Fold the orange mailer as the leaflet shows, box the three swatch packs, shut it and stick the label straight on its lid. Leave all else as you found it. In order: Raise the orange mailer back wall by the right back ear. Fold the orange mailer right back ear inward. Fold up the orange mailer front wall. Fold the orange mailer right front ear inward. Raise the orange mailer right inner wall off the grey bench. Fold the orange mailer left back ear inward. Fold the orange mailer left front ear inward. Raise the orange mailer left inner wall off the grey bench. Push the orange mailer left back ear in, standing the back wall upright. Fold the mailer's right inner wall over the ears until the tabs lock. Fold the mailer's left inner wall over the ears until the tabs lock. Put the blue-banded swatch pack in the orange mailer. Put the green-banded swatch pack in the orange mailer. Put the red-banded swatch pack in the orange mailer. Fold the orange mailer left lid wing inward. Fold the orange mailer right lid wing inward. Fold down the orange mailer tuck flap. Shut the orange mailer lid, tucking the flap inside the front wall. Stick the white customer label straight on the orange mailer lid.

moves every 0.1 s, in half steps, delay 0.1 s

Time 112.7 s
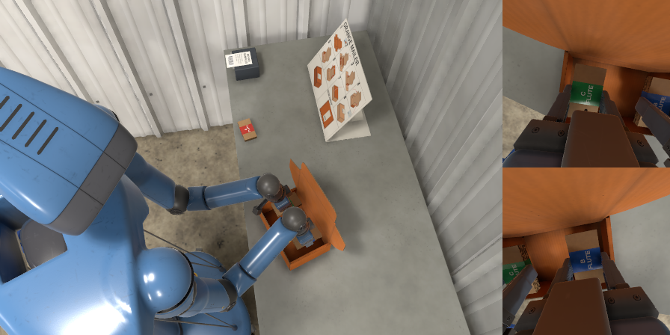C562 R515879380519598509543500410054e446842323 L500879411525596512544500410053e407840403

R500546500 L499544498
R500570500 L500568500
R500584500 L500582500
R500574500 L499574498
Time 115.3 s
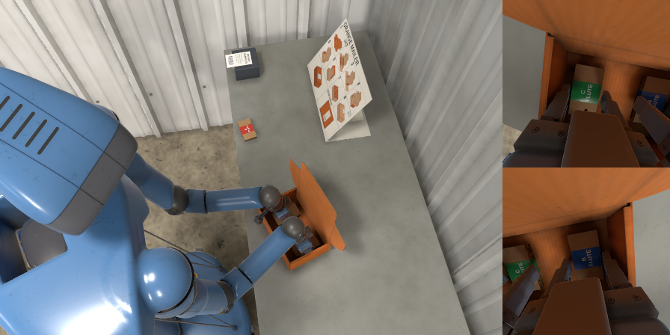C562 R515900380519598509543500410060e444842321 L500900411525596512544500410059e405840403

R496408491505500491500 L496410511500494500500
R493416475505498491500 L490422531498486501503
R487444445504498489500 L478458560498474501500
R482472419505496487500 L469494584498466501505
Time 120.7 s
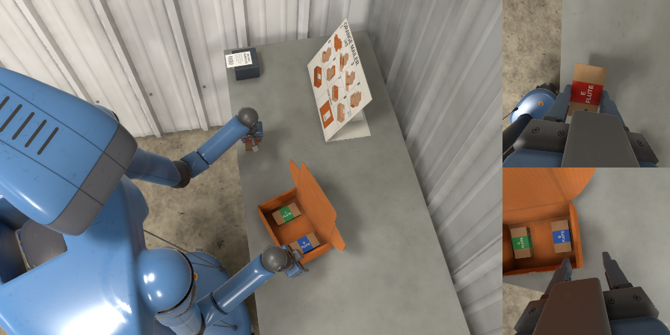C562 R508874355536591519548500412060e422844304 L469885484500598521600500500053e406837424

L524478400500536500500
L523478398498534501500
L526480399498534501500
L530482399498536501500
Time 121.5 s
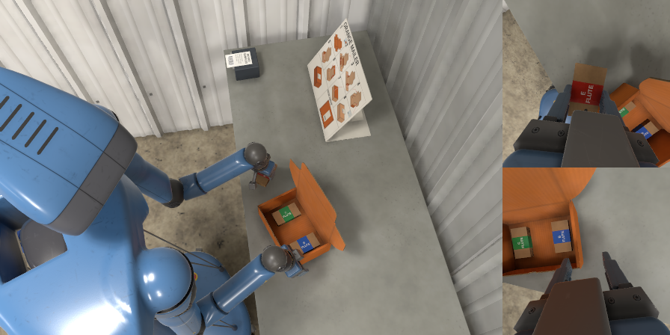C562 R508874355536591519548500412060e422844304 L482877441510598519586501449053e402841409

L551502408497536499500
L552504409500534500500
L554504409500534500500
L552504409497534499500
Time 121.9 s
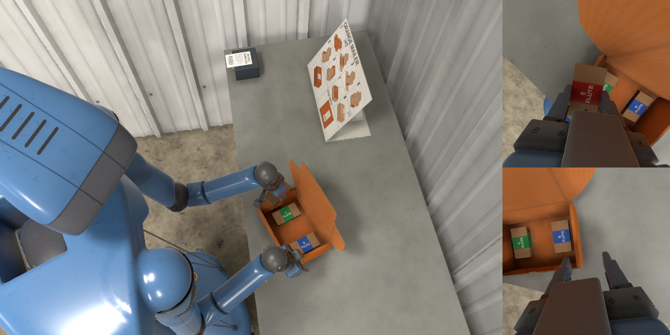C562 R508874355536591519548500412060e422844304 L493877420515598515570501428053e408839405

L549502413497532499500
L544502422500530500500
L533502442500524500500
L521502462497514499500
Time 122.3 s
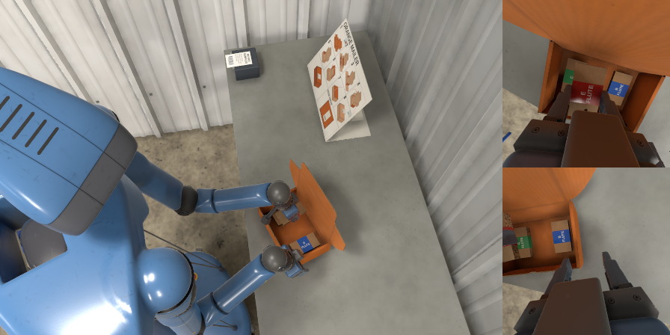C562 R508874355536591519548500412060e422844304 L504878401517598511550501413053e416836400

L510500483497506499500
L502498495500502500500
hold
hold
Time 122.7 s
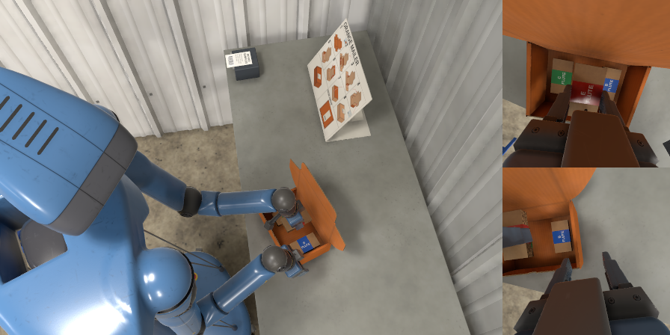C562 R508874355536591519548500412060e422844304 L507879396518598509544500410053e418835398

L500522500
L501546497
L501570497501500497500
L499584498
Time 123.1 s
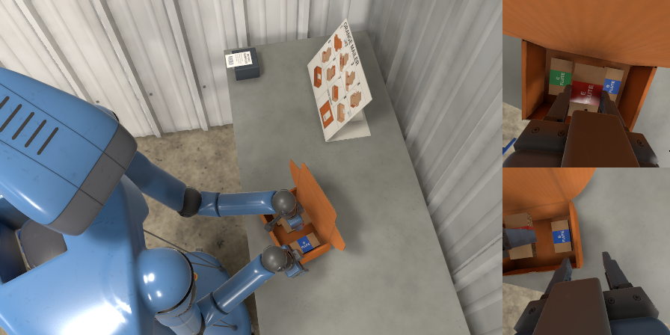C562 R508874355536591519548500412060e422844304 L507884395518598509544500410053e418835398

L498576501
L498554501
L500536500
L500526500500500500510
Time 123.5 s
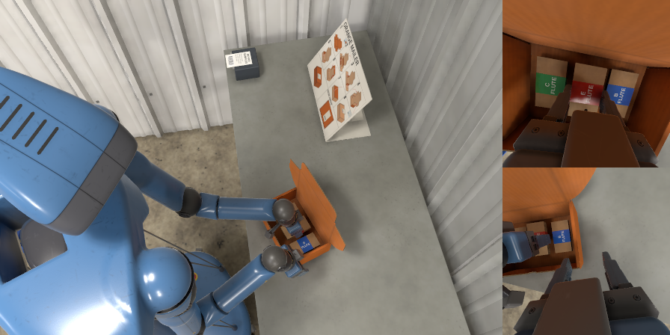C562 R508874355536591519548500412060e422844304 L507898395519598509544500410053e417836398

L500514500500500500506
hold
hold
hold
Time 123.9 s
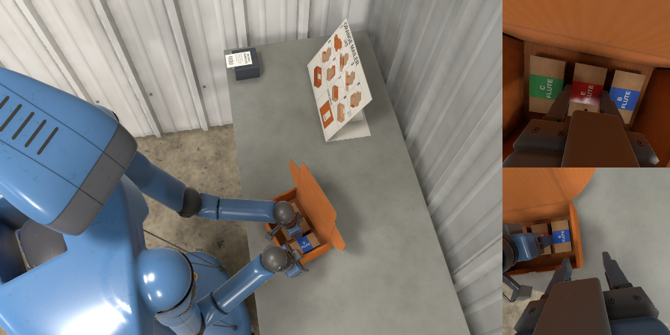C562 R508874355536591519548500412060e422844304 L507903395519598509544500410060e417835398

hold
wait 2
L500478500
L499454498501500497500
L499432498502500495500
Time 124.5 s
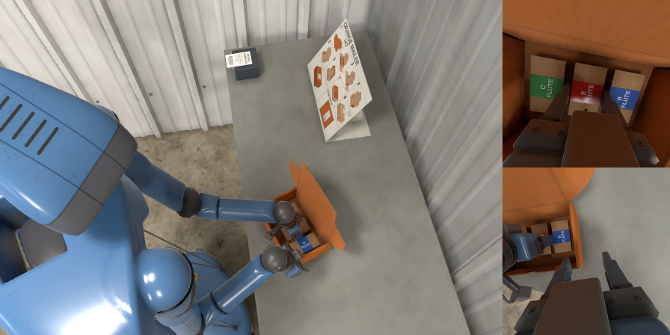C562 R508874355536591519548500412060e422844304 L507901395519598509544500410059e417835398

L498414501502502495500
L497404508503506492500
L494408520501512488495
L488426542496526486500
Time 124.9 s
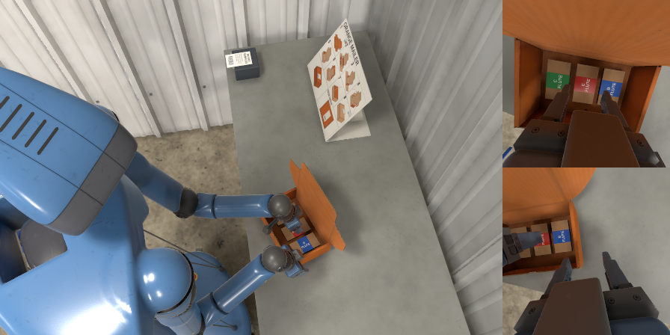C562 R508874355536591519548500412060e422844304 L507883396524596510542499409059e414837398

L483446560495538485490
L480456570495544483500
L481458572492546482486
L480460570492544482500
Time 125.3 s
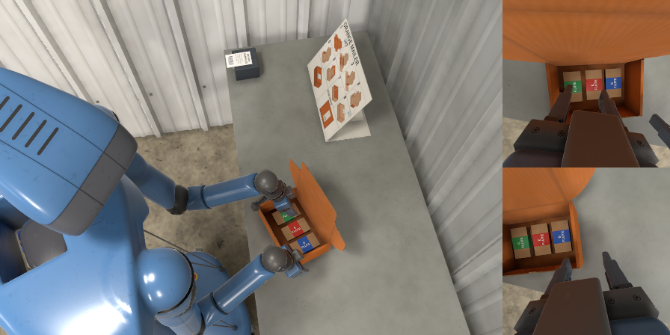C562 R508874355536591519548500412060e422844304 L504870407537593499517493402049e406840404

L480460568494544481496
L480460568494544481500
L482460569494544481495
L483460571494544481500
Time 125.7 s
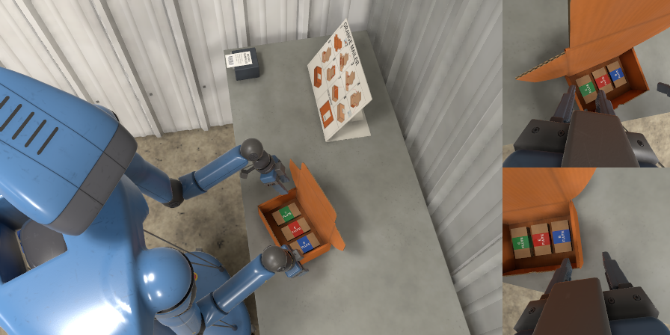C562 R508874355536591519548500412060e422844304 L500862421546587482486487402041e402841411

L485464570495544483500
L499478572495546483500
L516494576494546481500
L524500579492544482500
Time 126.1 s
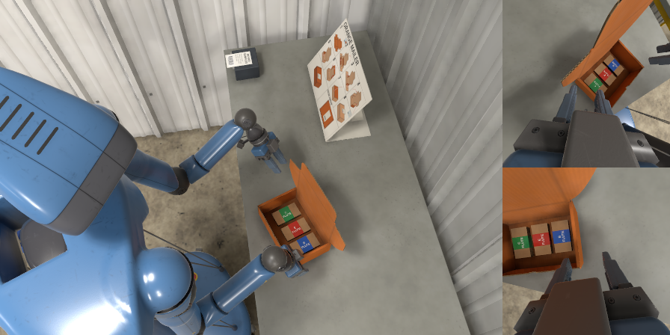C562 R508874355536591519548500412060e422844304 L497854438548578459448487416036e407838422

L524502579495544483500
L524502575495542483500
L521502567495538485500
L514502553497530488500
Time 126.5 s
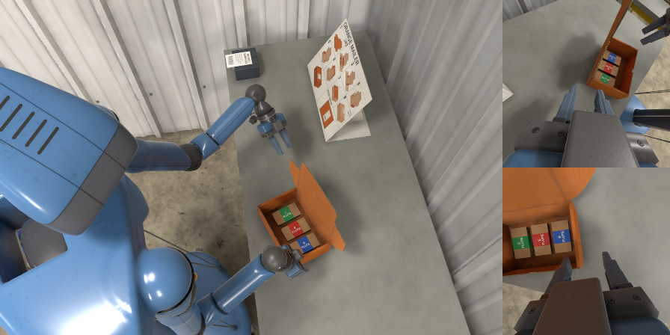C562 R508874355536591519548500412060e422844304 L502854456540568439421492439036e419826439

L509502535499520492500
L505502517500510496500
hold
hold
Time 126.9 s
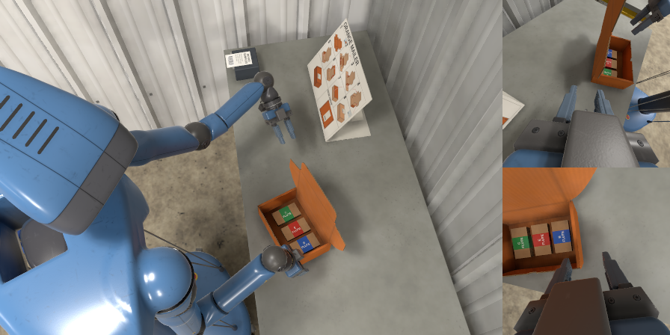C562 R508874355536591519548500412060e422844304 L505854464534564431412497453036e426814449

hold
B497499498
B488494492
B477489486
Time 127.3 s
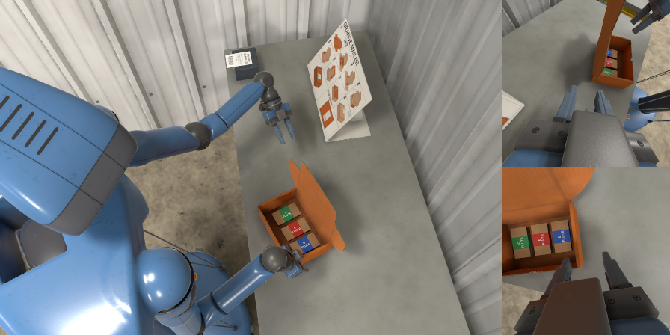C562 R508874355536591519547500412060e422844303 L505854464534565432412497453036e426814449

B473487484
B480490488
hold
L504506509498500501500
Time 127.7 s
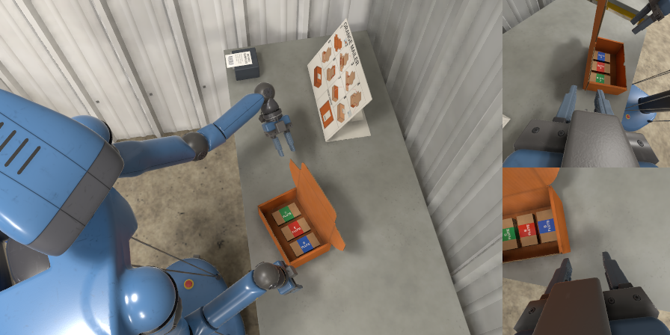C562 R502874342536591518544500410060e414844293 L503854451532565430410497456036e424815438

hold
hold
hold
hold
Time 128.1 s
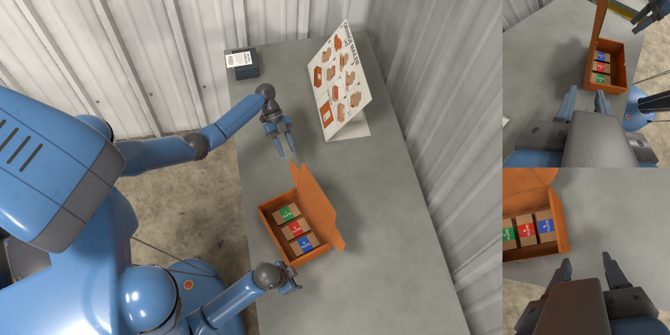C562 R503875342536592517544499410060e414844293 L504856452531564430410496457036e424814439

hold
hold
hold
hold
